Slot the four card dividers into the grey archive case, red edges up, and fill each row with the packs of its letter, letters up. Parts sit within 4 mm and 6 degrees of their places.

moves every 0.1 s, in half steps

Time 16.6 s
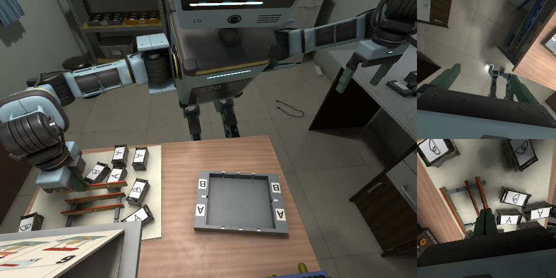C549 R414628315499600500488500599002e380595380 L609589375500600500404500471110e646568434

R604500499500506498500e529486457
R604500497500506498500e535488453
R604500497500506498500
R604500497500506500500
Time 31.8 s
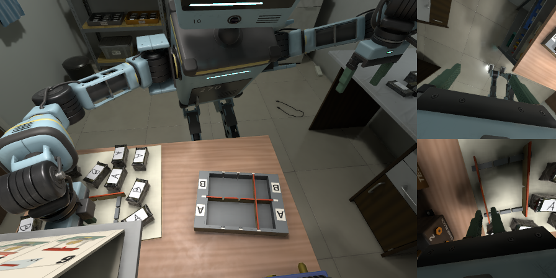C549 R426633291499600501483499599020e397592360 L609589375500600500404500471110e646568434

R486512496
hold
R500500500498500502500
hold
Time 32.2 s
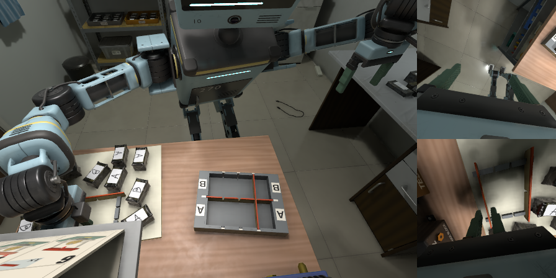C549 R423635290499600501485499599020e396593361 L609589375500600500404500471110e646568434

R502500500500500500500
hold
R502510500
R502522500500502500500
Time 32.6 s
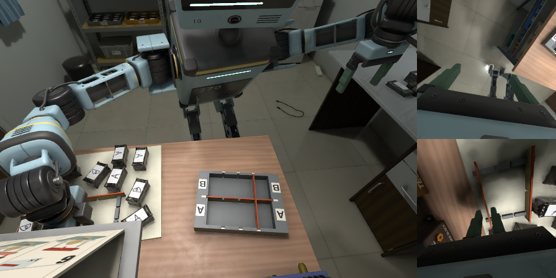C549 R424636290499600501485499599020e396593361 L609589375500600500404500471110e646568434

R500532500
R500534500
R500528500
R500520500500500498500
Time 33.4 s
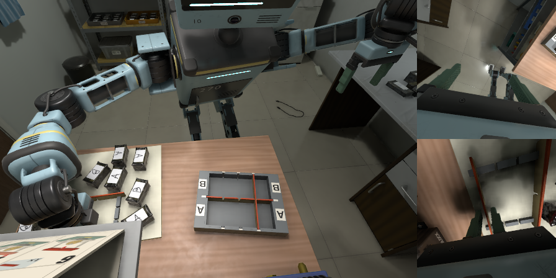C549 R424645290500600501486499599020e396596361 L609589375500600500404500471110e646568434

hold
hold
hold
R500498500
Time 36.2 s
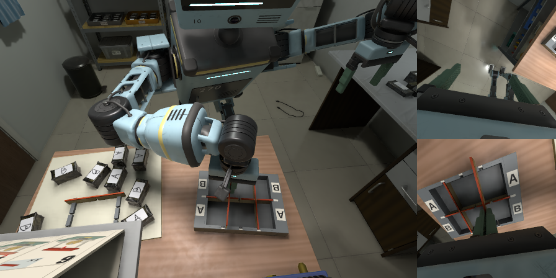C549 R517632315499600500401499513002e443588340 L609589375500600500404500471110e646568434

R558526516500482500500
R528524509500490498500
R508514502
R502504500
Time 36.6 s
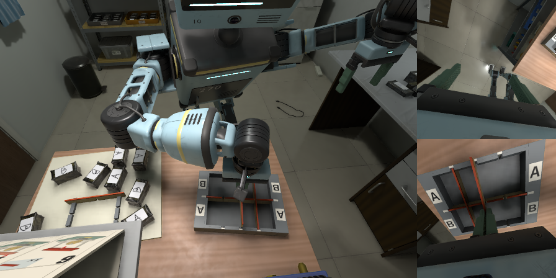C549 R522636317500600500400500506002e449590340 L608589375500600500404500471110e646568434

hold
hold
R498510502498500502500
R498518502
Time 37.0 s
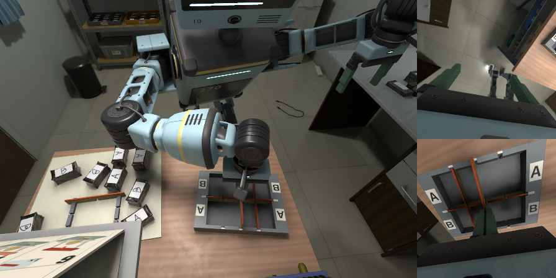C549 R522637317499600499400499506002e450591340 L609589375500600500404500471110e646568434

R498524502500500502500
R500524500
R500526500
R500526500
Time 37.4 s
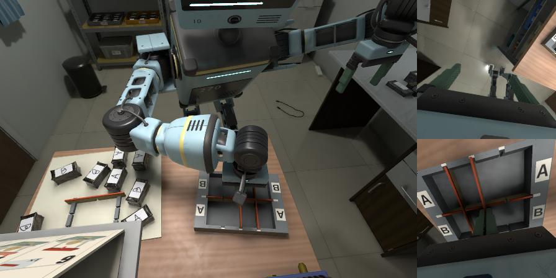C549 R522642317498600500400498506002e449593340 L609589375500600500404500471110e646568434

R500524500
R500520500
R500516500
R500516500
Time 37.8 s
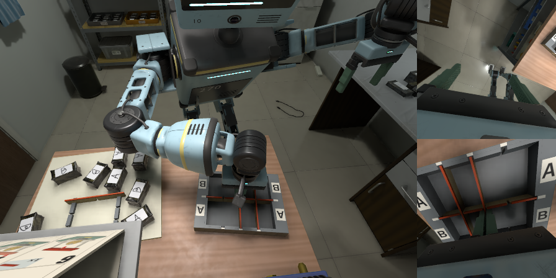C549 R522645317499600500400499506002e449595339 L609589376500600500404500471110e646568434

hold
hold
R500508500498500502511
R500502500498500502515
R500500500498500500500
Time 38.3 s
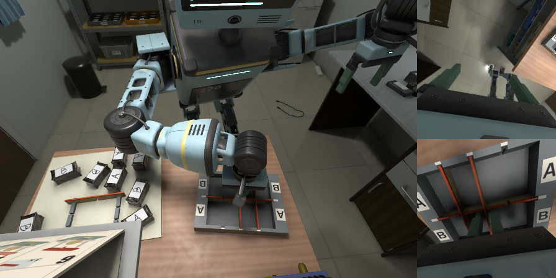C549 R522645317498600500400498506017e449595339 L609589375500600500404500471110e646568434

hold
hold
R500496500
R500484500
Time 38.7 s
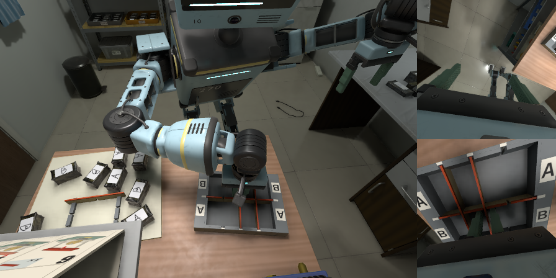C549 R522644318498600499400498506017e449595339 L609589375500600500404500471110e646568434

R496468500500502500500
R484446500500508500500
R464434499500514500500
R434448500500524500500
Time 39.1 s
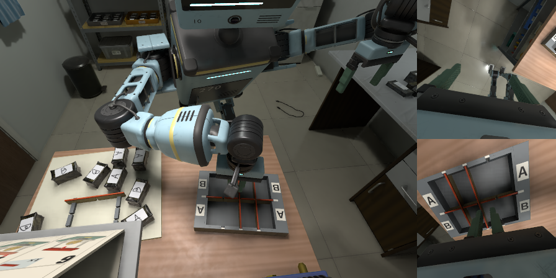C549 R517633317499600499401499515017e446590340 L609589375500600500404500471110e646568434

R408470499500532500500e418480514
R398486499500536500500
R398494499500538500500
R402500501500538500500
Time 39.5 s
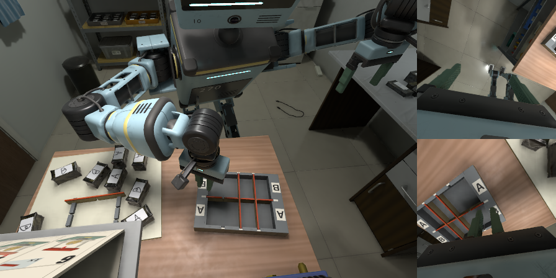C549 R494630317499600499409499541017e426588344 L609589375500600500404500471110e646568434

R406500499500538500500
R408500499500538500500
R412500499502538500500
R412500499502538500500
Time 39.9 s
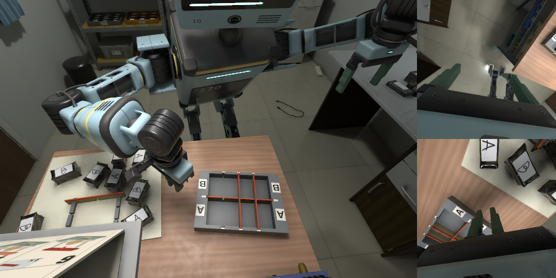C549 R474630317499600500425500566017e410590351 L609589375500600500404500471110e646568434

R412502499500538500500
R412502499500538502500e443500542
R410500499500536502500
R408500499500536500500
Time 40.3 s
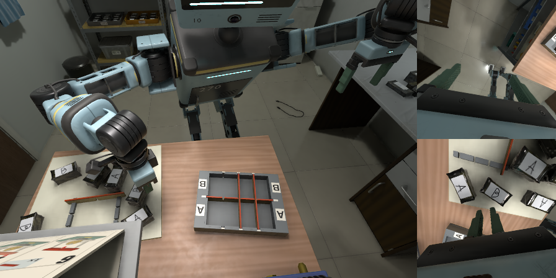C549 R455630317499600500446500584017e396591361 L609589375500600500404500471110e646567434

R404504499500538500500
R400506499500538500500
R398508499500538500500
R398512499500534500500
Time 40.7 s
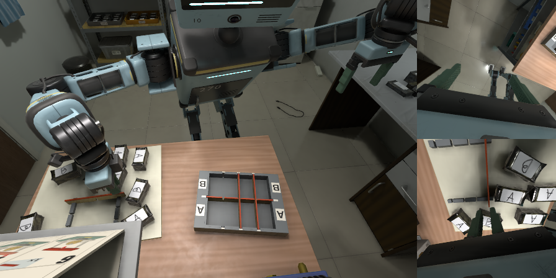C549 R435631317499600500470500595017e385593372 L609589375500600500404500471110e646567434

R406516499500528500500
R432518498500520500500
R464518499500510502500
R486512500
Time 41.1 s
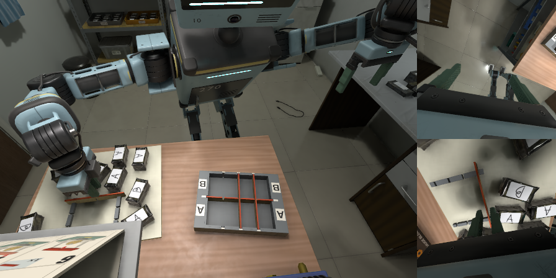C549 R420635317499600500485500599017e380595380 L609589375500600500404500471110e646567434

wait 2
R500500500
R500502500
R502512498
R502522498500502498500
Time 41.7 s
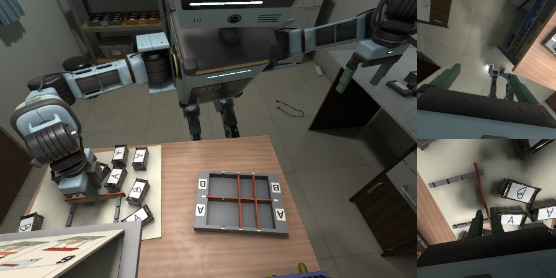C549 R420637316499600500485500599017e380596380 L609589375500600500404500471110e646567434

R502530498
R500532498
R500528500
R500520500
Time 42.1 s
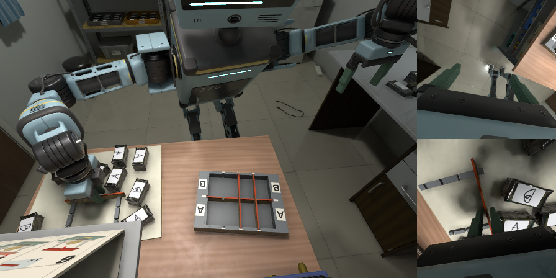C549 R420643316499600500486500599017e379597381 L609589375500600500404500471110e646567434

R500512500
R500508500
hold
hold
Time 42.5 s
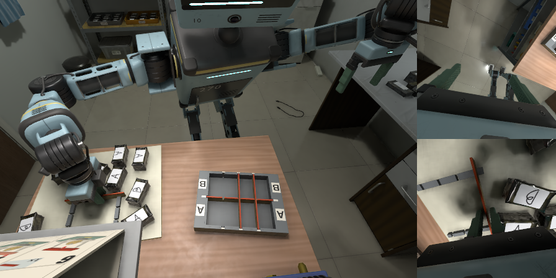C549 R420645316499600500486500599017e379597381 L609589375500600500404500471110e646567434

R500498500500500500483
hold
hold
hold
hold
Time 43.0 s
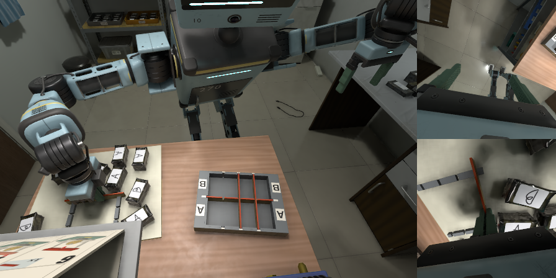C549 R420645316499600500486500599002e379597381 L609589375500600500404500471110e646567434

R500488500
R500472500
R506452500500498500500
R514440500500494500500
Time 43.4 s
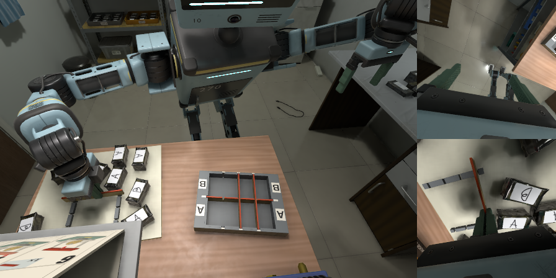C549 R420639316499600500485500599002e380596380 L609589375500600500404500471110e646567434

R540442501500484500500e515480476 Le500500502
R566456502500474500500
R580472500500468502500
R586490501500464500500
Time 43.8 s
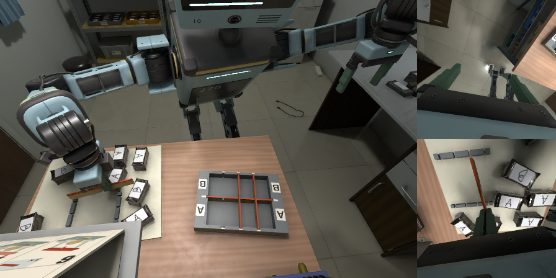C549 R433629316499600500468500595002e385593373 L609589376500600500404500471110e646567434

R586498503500464500500
R582500502500466500500
R578500500500464500500
R574500500500464498500e537490463
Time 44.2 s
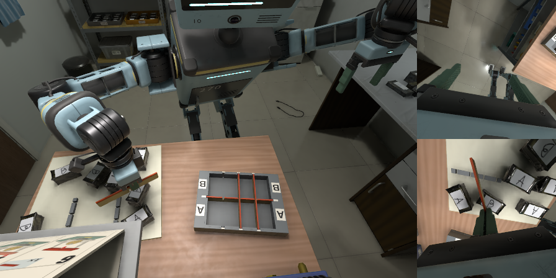C549 R449628317499600500447500585002e393592364 L609589375500600500404500471110e646567434

R574500502500466498500e539488465
R574500502500466500500
R572500500500464500500
R572500500500464500500
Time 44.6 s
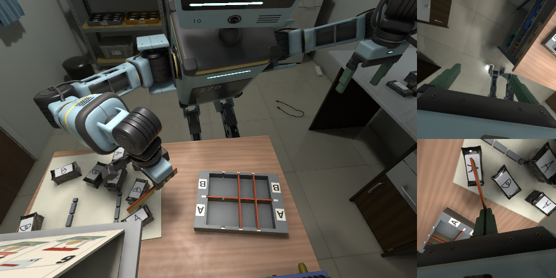C549 R467628317499600500423500564002e403590356 L609589375500600500404500471110e646567434

R574502500500466500500
R576502500500466500500
R576504500500464500500
R578504500500464500500e561490472
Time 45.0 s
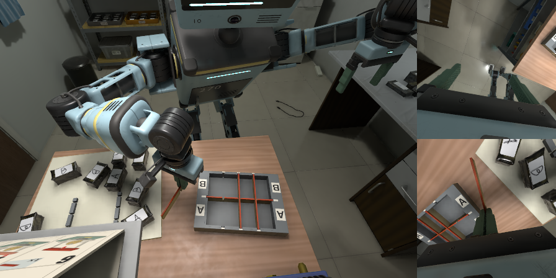C549 R482629317499600500411499545002e415589348 L609589375500600500404500471110e646567434

R584506500500466500500
R586510503498466498500
R586520503500468498500
R580524500500472500500
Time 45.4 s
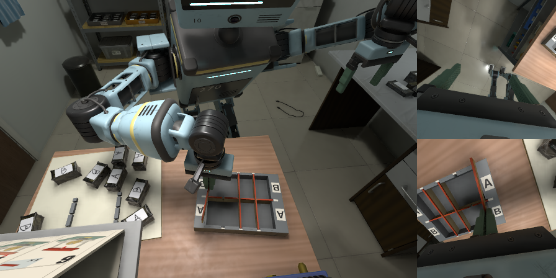C549 R503631318499600500401499517002e431589343 L609589375500600500404500471110e646567434

R556524500500480500500
R528522501500490500500
R508514500
hold
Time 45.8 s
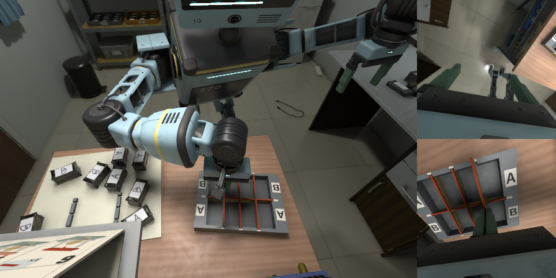C549 R511636318499600500400499507002e438591341 L609589375500600500404500471110e646567434

hold
R500508502498498500500
R498518502
R498524502
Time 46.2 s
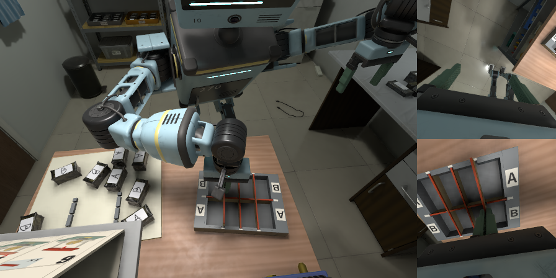C549 R511638318499600499400499506002e438592341 L609589375500600500404500471110e646567434

R498524500
R500524500
R500524500
R500522500
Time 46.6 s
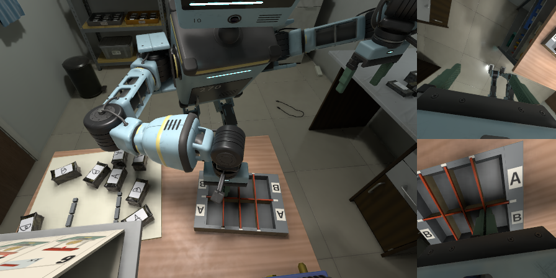C549 R511643318499600499400499506002e437594341 L609589376500600500404500471110e646567434

R500520500
R500516500
R500516500
hold
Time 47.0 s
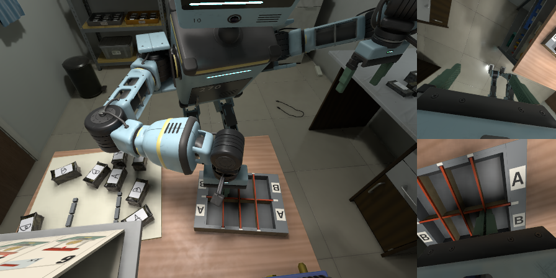C549 R510645318499600500400499506002e437596341 L609589376500600500404500471110e646567434

hold
R500508500500500500511
R500502500500500500515
hold
